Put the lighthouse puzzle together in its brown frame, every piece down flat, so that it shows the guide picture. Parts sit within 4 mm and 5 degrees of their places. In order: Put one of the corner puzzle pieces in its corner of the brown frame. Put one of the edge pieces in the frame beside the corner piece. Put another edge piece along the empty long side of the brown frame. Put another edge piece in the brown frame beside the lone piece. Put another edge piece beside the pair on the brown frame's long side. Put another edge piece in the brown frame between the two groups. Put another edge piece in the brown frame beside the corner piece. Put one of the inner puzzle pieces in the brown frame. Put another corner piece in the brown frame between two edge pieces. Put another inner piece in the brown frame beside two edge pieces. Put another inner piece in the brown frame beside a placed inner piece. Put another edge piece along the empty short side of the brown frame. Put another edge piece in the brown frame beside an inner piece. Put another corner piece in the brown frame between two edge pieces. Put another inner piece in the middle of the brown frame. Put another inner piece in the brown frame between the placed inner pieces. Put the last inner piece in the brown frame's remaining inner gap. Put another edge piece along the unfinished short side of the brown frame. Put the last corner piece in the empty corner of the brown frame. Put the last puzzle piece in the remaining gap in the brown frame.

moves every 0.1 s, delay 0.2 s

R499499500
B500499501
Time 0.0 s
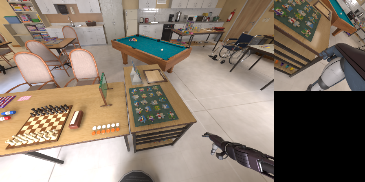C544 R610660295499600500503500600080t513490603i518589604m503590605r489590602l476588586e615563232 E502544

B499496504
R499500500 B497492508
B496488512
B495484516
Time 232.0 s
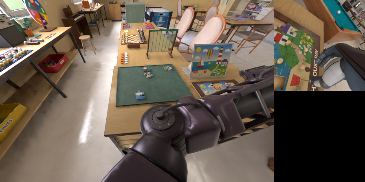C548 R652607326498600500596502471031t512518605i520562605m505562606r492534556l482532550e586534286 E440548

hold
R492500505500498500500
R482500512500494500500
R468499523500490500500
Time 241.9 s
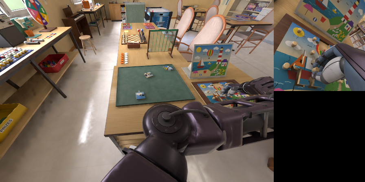C548 R640614343503600499529500596005t512529604i520548605m505546605r492535551l482533547e590545277 E440548

R498505500t501504499i499498500m500498499l500500499
R499504500
R499503500
R500501500
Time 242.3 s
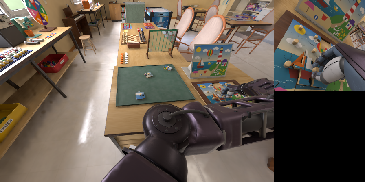C548 R640617343504600499529500596005t512529604i520548605m505546605r492535551l482533546e590547277 E440548

R500500500
R500501500
hold
R498502499
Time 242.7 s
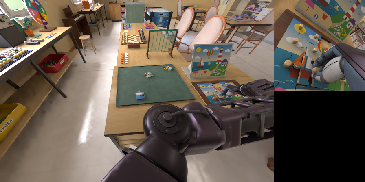C548 R641618343504600499529500596005t513529604i520548606m505545605r492535551l482533546e590548278 E440548

R497502499
R497503499
R497505499
R499499500
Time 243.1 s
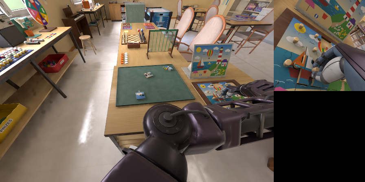C548 R641618343504600499529500596005t512529604i520548606m505545605r492535551l482533546e590548278 E440548

hold
hold
hold
hold
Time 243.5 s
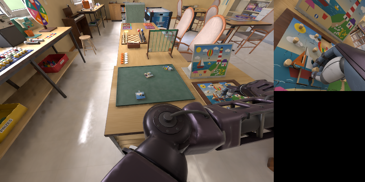C548 R641618343504600499529500596005t512529604i520548606m505545605r492535551l482533546e590548278 E440548

hold
R498499500499500499500
R497498500496499498500i500497499m500501500
R497498501494498497500
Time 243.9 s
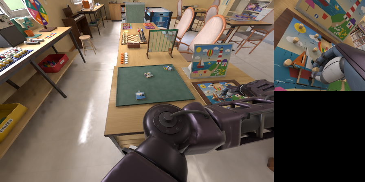C548 R641618343504600499529500596005t512529604i520548606m505545605r492535551l482533546e590548278 E440548

R497499501
R498501500498500499500e500504502
R499502499
R499503499
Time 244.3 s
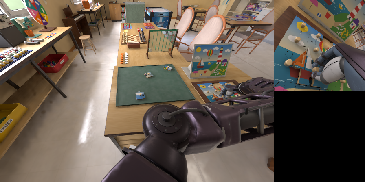C548 R641618343507600493527505596005t512529604i521548606m505546605r492535551l482533546e590546280 E440548

R498504499
R498504499
hold
R499500499
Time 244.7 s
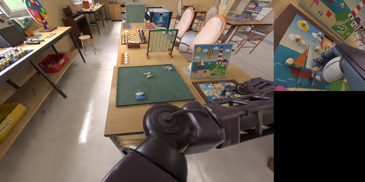C548 R641620343507599493528505596005t512529604i521548606m505546605r492535551l482533546e590548280 E440548

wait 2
Rt500503499i499498499
R499499499t500501500i500499500
Rt500499500i500501500m500501500
Rt500496500i500504500m500504500
R498498500t500494500i500507500m500507500
R498496500t500488500i500515499m500513500r500500502l500500501
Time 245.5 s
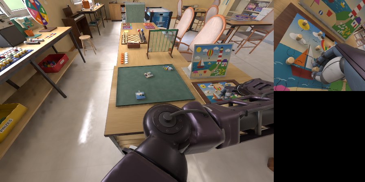C548 R641620343507599493528505596007t512528605i521549606m505546605r492535551l482533546e590548280 E440548

R498491500t500492500i499511499m500511500r500499503l500500502
R497486500i499506500l500500502
R490483504m500503501r500500502l500500502
R480483510501499500500i500499500r500500502
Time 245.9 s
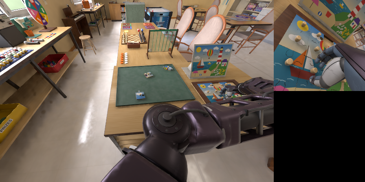C548 R640618343507599493528505596030t512518605i520562605m505559605r492534553l482533547e590547279 E440548

R464486520501498501500l500500501
R450490527501497501500l500500501
R440494532501496501500e485466527
R438496533501497501500l501500501
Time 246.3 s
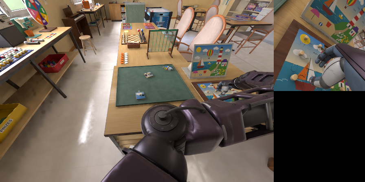C548 R630612349507600493526505596031t512517604i520561605m505561606r492534555l482533549e589538280 E440548

R438498533501497502500
R437499534501497502500
R438499533501496502500
R438500533501496501500
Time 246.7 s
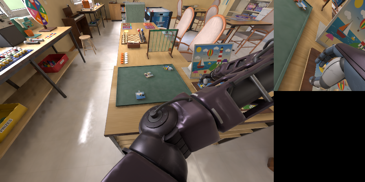C548 R606610363506600495522504598031t512517604i520561605m505561606r492534556l482533550e581523293 E440548

R438499533501497501500
R438500533501497502500
R438500533501496502500
R439500533501496501500
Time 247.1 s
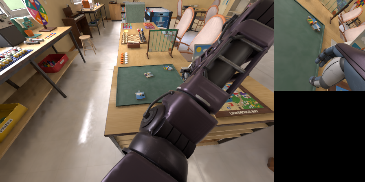C548 R580610377504600496517503598031t512517604i520561605m505561606r492534556l482533550e565516311 E440548

R439500532502497501500e450500533
R438500532502497502500e451504530
R437501532501497502500e454508525
R439501532501497501500
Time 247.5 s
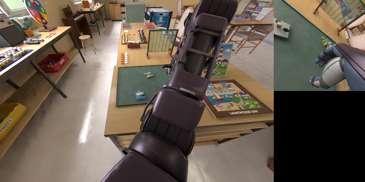C548 R555611390503600498513502599031t512517604i520561605m505561606r492534556l482533550e546514325 E440548

R444501530501497501500
R451501526502497501500
R464501519
R477502511501498501500
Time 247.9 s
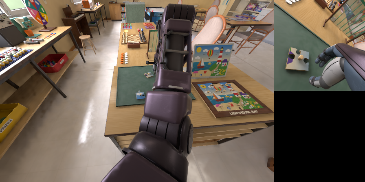C548 R532612403501600498509502600031t512517604i520561605m505561606r492534556l482533550e528518334 E440548

R490501504
R497500501
hold
R500499499
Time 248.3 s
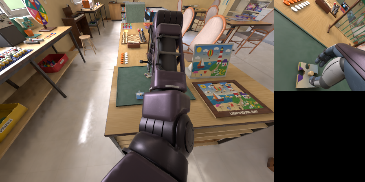C548 R523613408500600499507501600031t512517604i520561605m505561606r492534556l482533550e522522337 E440548

hold
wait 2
R501499498
hold
hold
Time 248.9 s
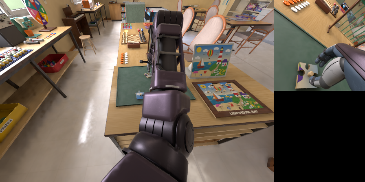C548 R523613408500600499506501600031t512517604i520561605m505561606r492534556l482533550e522522337 E440548

hold
R500505499t500505500i500495500m500494500
R502511499
R502515499t500505500i500495500m500494500
R501515499t500504500i500495500m500494500
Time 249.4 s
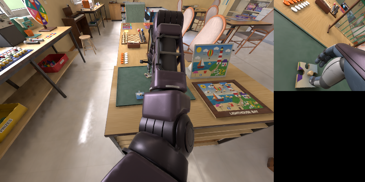C548 R524614408500600500506500600029t512518604i520560605m505560606r492534556l482533550e522522337 E440548

R500512499t500504500i500495500m500494500
R500508499t500504500i500495500m500494499
Rt500504500i500495500m500494499
Rt500505500i500495500m500495500
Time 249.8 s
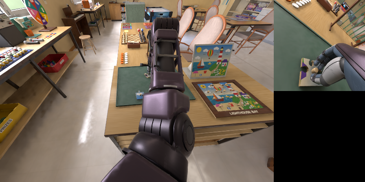C548 R524620408500600499506501600015t512524605i520553605m505551606r492534556l482533550e521527339 E440548

Rt500505500i500495500m500495500
Rt500501500i500495500m500495500
Rt501504499i499498499m500499499
Rt501506498r500500498l500500498
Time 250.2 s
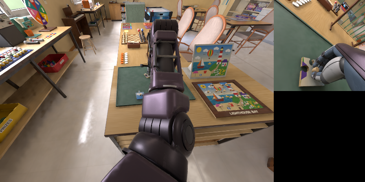C548 R525621408500600499506500600006t512528605i520548606m505546606r492534556l482533550e521527339 E440548

hold
R500496498t500505498m500499499r500500497l500500498
R500490498i500497499m500498499l500500498
R502483497501499500500
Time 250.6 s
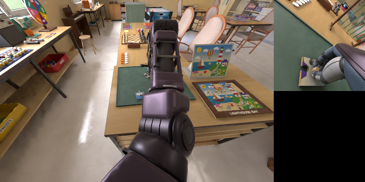C548 R525621408500600499506500600005t513529604i520549606m505546605r492534554l482533548e521527339 E440548

R506478493501497500500t500503499r500501498
R513478487500492500500
R523483479500488500500
R528490475500485500500
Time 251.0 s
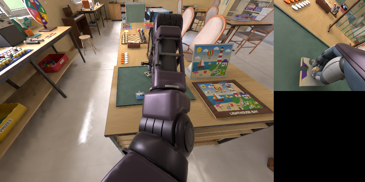C548 R526615407500600500505500600005t513529604i520548605m505545605r492534552l482533547e524522337 E440548

R528495474500485500500
R526497475499485500500
R525498476499485500500e561517468
R525499476500485500500
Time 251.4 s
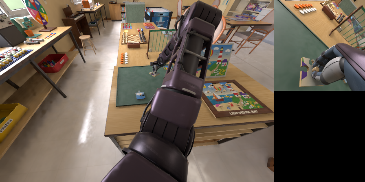C548 R536610398500600501485499599005t513529604i520548605m505545605r492535551l482533546e545518328 E440548

R526498475500484500500
R528498473500483500500
R530499471499482500500
R530500471499482500500e531530464
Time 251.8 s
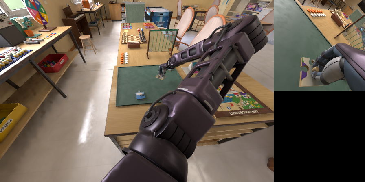C548 R547609388500600501464499593005t513529604i520548605m505545605r492535551l482533546e569525314 E440548

R530499472500482500500e524528468
R530499472500482500500e519527471
R530499472500483500500e515527474
R530499472500483500500e511524479
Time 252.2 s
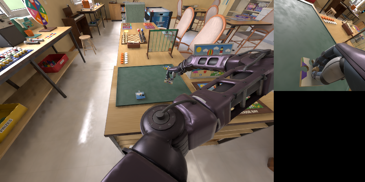C548 R560609376500600500441500581005t513529604i520548605m505545605r492535551l482533546e583538298 E440548

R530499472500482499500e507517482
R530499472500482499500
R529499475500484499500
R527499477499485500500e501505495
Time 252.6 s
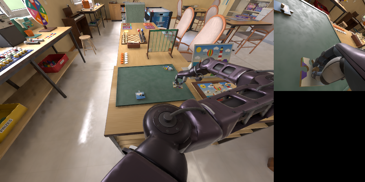C548 R572609364500600501423499563005t513529604i520548605m505545605r492535551l482533546e588547288 E440548

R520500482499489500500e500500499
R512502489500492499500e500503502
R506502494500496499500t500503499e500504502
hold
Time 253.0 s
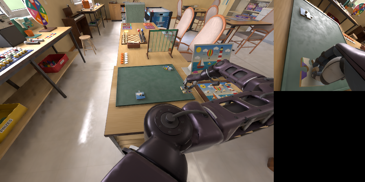C548 R583610355499600500411499546004t513530604i520548605m505545605r492535551l482533546e589551284 E440548

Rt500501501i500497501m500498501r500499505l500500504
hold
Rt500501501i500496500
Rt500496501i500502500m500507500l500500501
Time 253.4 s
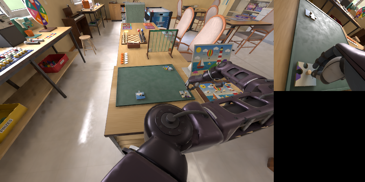C548 R585611353499600500409499543000t513533603i520545605m505543605r492534552l482533547e589552284 E440548

R498499499500502500500t500485500i500517500m500519500
R498499499500504500500t500485500i501518500
R498499500500508500500i500514500
R498499500500511499500
